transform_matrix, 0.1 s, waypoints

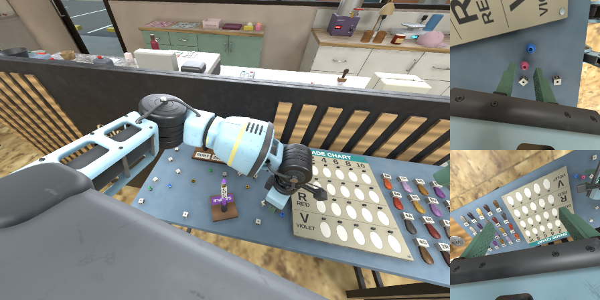R 399 -280 1180, 0 0 -100, 0 100 0, 110. L 418 -27 884, 0 0 -100, -97 26 0, 31. Base. Head 22 47. Camera 146 30 1387, 63 26 -73, 38 -92 0
right matrix: -1.000 0.002 0.005 0.399 0.002 1.000 -0.004 -0.280 -0.005 -0.004 -1.000 1.180; gripper: 0.110
left matrix: -0.261 -0.965 0.001 0.418 -0.965 0.261 0.004 -0.027 -0.004 0.000 -1.000 0.884; gripper: 0.031
base: 0.000 0.000 0.000
head: 0.392 0.825

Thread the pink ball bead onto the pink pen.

right matrix: -1.000 0.001 -0.001 0.398 0.001 1.000 0.001 -0.280 0.001 0.001 -1.000 1.181
left matrix: -0.275 -0.962 0.002 0.418 -0.962 0.275 0.004 -0.027 -0.004 -0.001 -1.000 0.866; gripper: 0.011
head: 0.380 0.823
